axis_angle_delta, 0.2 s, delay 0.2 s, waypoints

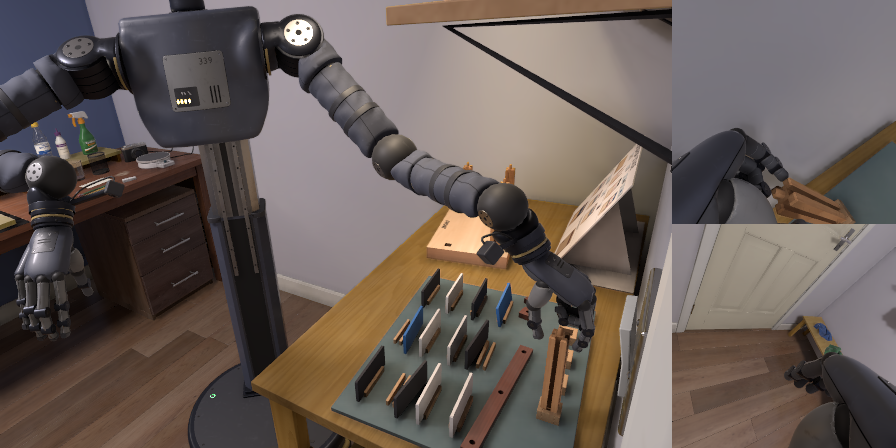R 483 -208 253, 0 0 -100, 100 0 0, 96, tips 15 -12 123, 21 106 124, 4 106 125, -13 107 122, -28 104 102. L 633 549 172, 0 -1 -100, -69 -73 0, 25, tips 15 -19 124, 15 -74 126, 6 -43 74, -10 -40 66, -21 -40 59. Base. Camera 1176 178 664, -90 7 -42, 12 99 -9

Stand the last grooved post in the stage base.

right position: 0.0 0.0 0.0
left position: 0.0 0.0 -1.5; rotation: 0.51 0.39 0.76 0.7; gripper: 1.5; thumb: 0.0 -0.6 0.0; index: 0.0 1.0 0.0; middle: 0.0 0.0 -0.1; ring: 0.0 0.0 -0.1; little: 0.0 0.0 -0.1
base: 0.0 0.0 0.0
